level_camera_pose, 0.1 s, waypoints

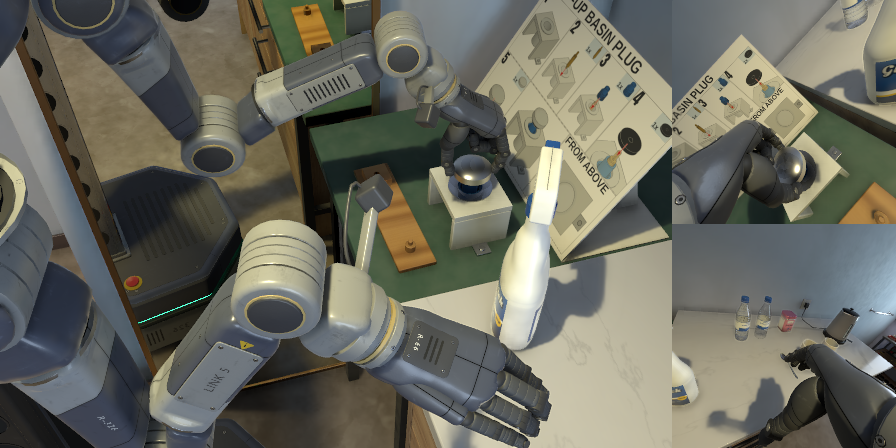R 106 595 352, 27 93 25, 89 -14 -44, 96, tips 15 -12 123, 21 106 124, 4 106 125, -13 107 122, -28 104 102. L 177 750 804, 0 100 0, -100 0 -1, 32, tips 17 -14 125, 14 -79 125, 6 -44 69, -10 -40 62, -21 -40 55. Base. Camera 866, -3 73 68, 100 4 0
R526649338527593525589486456096t500500500i500500500m500500500r500500500l500500500 L544687451500600500400500499032t500500500i500500500m500500500r500500500l500500500 B500500500

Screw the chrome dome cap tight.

R527649338 L544687451500600500409500541018t498485498i502517498m500500497r500500498l500500498
